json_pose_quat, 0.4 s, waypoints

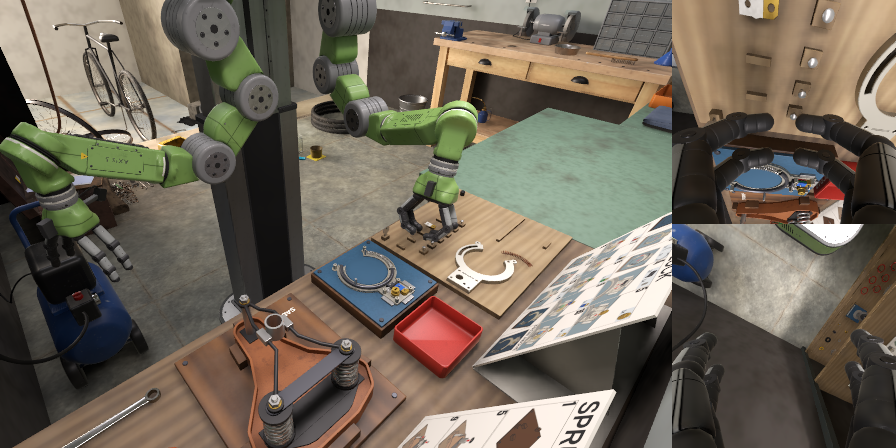R 69 -525 845, 0 0 -100, 87 50 0, 126, tips 18 -74 147, 18 74 147, -18 74 147, -18 -74 147. L 487 47 852, 4 -31 -95, 99 15 0, 18, tips 19 17 130, 18 -17 130, -18 -17 130, -18 17 130. Base. Camera 838 -564 1365, -59 57 -58, 69 72 1
{"right": {"position": [0.069, -0.525, 0.845], "rotation": [0.002, -0.500, -0.866, -0.001], "gripper": 0.126, "thumb": [0.018, -0.074, 0.147], "index": [0.018, 0.074, 0.147], "middle": [-0.018, 0.074, 0.147], "ring": [-0.018, -0.074, 0.147]}, "left": {"position": [0.487, 0.047, 0.852], "rotation": [0.118, 0.644, 0.749, -0.104], "gripper": 0.018, "thumb": [0.019, 0.017, 0.130], "index": [0.018, -0.017, 0.130], "middle": [-0.018, -0.017, 0.130], "ring": [-0.018, 0.017, 0.130]}, "base": [0.000, 0.000, 0.000]}

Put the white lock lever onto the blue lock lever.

{"left": {"position": [0.454, 0.123, 0.841], "rotation": [0.116, 0.652, 0.742, -0.105], "gripper": 0.027, "thumb": [0.019, 0.022, 0.130], "index": [0.018, -0.022, 0.130], "middle": [-0.018, -0.021, 0.130], "ring": [-0.018, 0.021, 0.130]}}
